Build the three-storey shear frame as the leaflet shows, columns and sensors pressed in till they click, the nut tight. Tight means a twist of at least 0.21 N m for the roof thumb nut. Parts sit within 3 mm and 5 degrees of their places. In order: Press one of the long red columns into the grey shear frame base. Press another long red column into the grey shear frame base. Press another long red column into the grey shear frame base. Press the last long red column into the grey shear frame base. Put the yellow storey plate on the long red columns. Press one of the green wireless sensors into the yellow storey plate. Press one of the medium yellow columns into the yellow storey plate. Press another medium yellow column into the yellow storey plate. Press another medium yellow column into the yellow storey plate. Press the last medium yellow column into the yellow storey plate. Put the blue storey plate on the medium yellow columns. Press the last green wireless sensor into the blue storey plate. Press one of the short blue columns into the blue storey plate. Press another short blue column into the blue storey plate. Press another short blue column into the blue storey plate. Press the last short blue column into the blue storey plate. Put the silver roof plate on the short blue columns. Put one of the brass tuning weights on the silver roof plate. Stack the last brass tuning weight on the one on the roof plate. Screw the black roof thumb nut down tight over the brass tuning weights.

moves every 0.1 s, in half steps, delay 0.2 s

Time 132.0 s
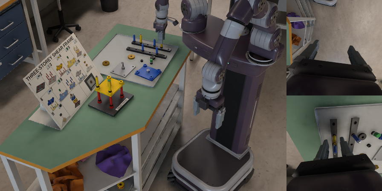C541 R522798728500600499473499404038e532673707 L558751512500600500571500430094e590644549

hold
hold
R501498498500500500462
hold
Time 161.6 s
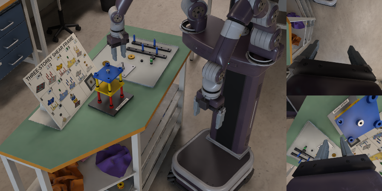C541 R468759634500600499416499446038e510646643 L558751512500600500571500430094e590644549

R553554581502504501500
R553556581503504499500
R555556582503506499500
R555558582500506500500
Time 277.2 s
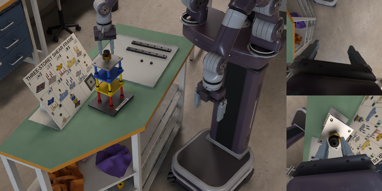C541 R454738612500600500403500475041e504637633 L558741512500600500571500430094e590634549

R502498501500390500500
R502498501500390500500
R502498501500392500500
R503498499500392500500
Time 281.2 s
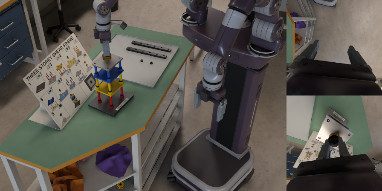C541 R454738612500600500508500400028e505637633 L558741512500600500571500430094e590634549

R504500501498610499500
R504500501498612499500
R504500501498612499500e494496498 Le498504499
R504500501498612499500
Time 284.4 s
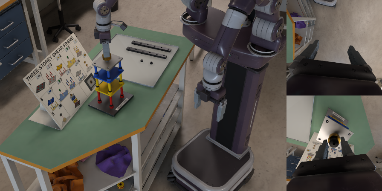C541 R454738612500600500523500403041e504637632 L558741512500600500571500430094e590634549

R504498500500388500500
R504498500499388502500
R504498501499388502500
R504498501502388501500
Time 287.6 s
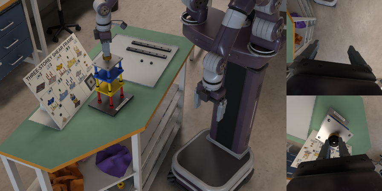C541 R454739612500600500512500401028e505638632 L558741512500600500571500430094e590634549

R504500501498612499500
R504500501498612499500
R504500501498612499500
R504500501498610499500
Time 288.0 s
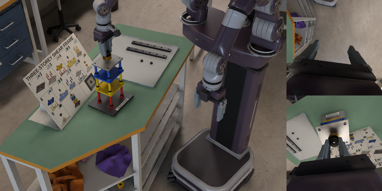C541 R454739613500600501435500424028e504638633 L558741512500600500571500430094e590634549

R504500501500612500500
R504500500500612500500
R504500500500612500500
R504500500500612500500
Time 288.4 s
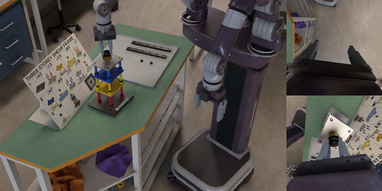C541 R454739613500600500400500495028e505638633 L558741512500600500571500430094e590634549

R504500500500612500500
R503500499500604500500
R502500501500566500500
hold
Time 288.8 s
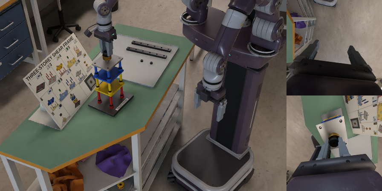C541 R454739613500600500428500569028e505638633 L558741512500600500571500430094e590634549

R502500501500504500500
hold
hold
R502500501500488500513
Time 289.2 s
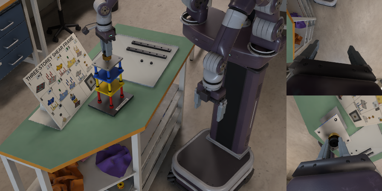C541 R454739612500600500443500582028e505638633 L558741512500600500571500430094e590634549

R502500501500472500500
R501500503499438502500
R501498503499406502500
R501496503500390500500
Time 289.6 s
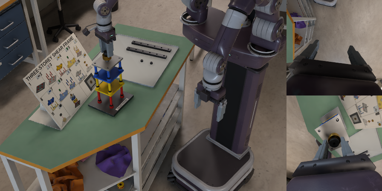C541 R454739612500600500432500573041e505638633 L558741512500600500571500430094e590634549

R502496501500386500500
R500498500500386500500
R500498500500388500500
R500498500500388500500
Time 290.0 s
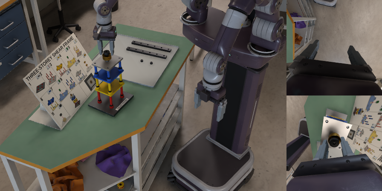C541 R454739613500600500400500502041e505638633 L558741512500600500571500430094e590634549

R502498501500386500500
R502498501500388500500
R502496501500388500500
R503498499499388502500
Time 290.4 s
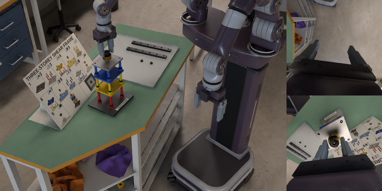C541 R454739613500600500431500427041e505638633 L558741512500600500571500430094e590634549

R503498499499388502500
R503498499502386501500
R502496501502388501500
R502498501500388500500
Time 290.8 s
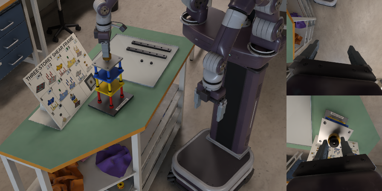C541 R454739612500600500508500400041e505638633 L558741512500600500571500430094e590634549

R502498501500386500500
R504498500500386500500
R504496500500388500500
R504498501499388502500
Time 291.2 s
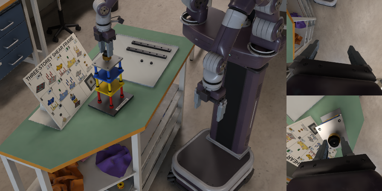C541 R454739612500600500579500439041e505638633 L558741512500600500571500430094e590634549

R504498501501396503482
hold
R502498501500502500500
R502498501500556500500
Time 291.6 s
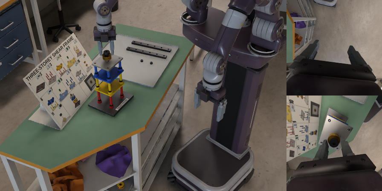C541 R454739612500600500599500510029e505638633 L558741512500600500571500430094e590634549

R502498501500590500500
R502498501498604499493
R501498503498606499504
R501498503498604499500
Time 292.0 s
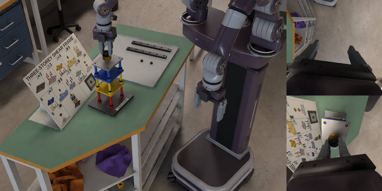C541 R454739612500600500594500466028e505638632 L558741512500600500571500430094e590634549

R502500501500604500500
R502500501498606499500
R501500503498608499500
R501500503498606499500
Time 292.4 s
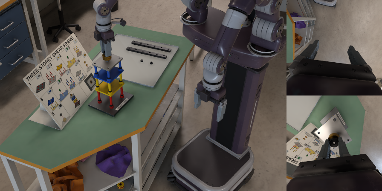C541 R454739612500600500543501410028e505638633 L558741512500600500571500430094e590634549

R501500503498606499500
R501500503498606499500
R503500503498606499500
R503500503498606499500
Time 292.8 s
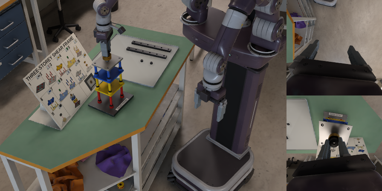C541 R454739612500600501467500406028e505638633 L558741512500600500571500430094e590634549

R503500503498606499500
R504502501500606500500
R504502501500600500500
R503502503500564500500
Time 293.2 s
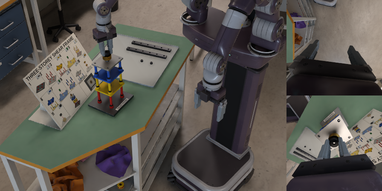C541 R454739612500600500410500456028e505638633 L558741512500600500571500430094e590634549

R501502503500526500500
hold
hold
R504500501500534500500
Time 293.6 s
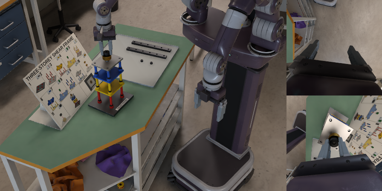C541 R454739613500600500400500492028e505638633 L558741512500600500571500430094e590634549

R504500501500562500500
R504500501500550500500
hold
hold
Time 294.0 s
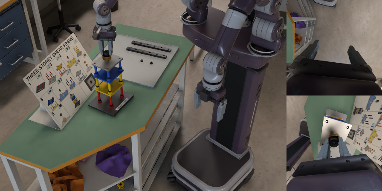C541 R454739613500600500402500518029e505638633 L558741512500600500571500430094e590634549

hold
R502500501500500500526
R502498501
hold
R502496501
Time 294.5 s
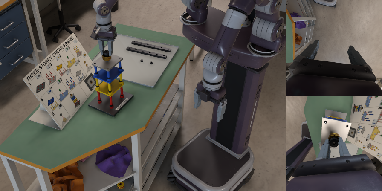C541 R454739613500600500402500522034e505638633 L558741512500600500571500430094e590634549

hold
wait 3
R502478501499500502500
R506456502499500502539
R522440510
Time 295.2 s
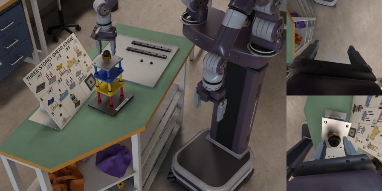C541 R454739613500600500402500522055e505638633 L558741512500600500571500430094e590634549

R542438518
R566456529
R585478536
R592490540
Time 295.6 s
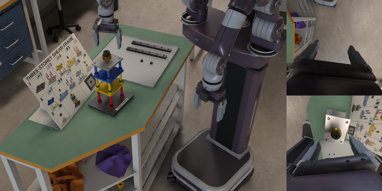C541 R458728614499600500402499522094e512631636 L558741512500600500571500430094e590634549

R594492541
R584494537
R574496531
R556496523
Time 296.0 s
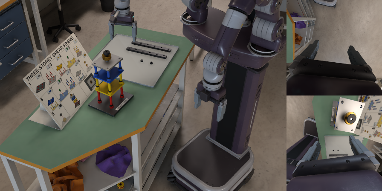C541 R476725622499600500402499522094e526622642 L558741512500600500571500430094e590634549

R539496516
R522498510
hold
hold
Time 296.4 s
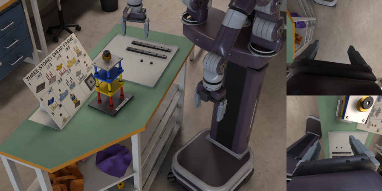C541 R488724626499600500402499522094e535619646 L558741512500600500571500430094e590634549

hold
hold
hold
hold
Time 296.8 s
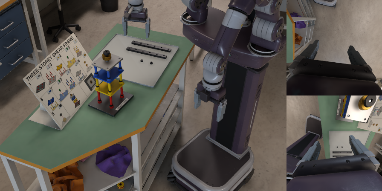C541 R489724627500600500402500522094e536619646 L558741512500600500571500430094e590634549

hold
hold
hold
hold
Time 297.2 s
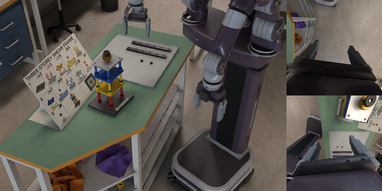C541 R489724627500600500402500522094e536619646 L558741512500600500571500430094e590634549

hold
hold
hold
hold
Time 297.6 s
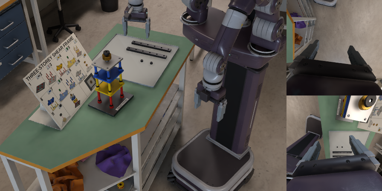C541 R489724627500600500402500522094e536619646 L558741512500600500571500430094e590634549

done
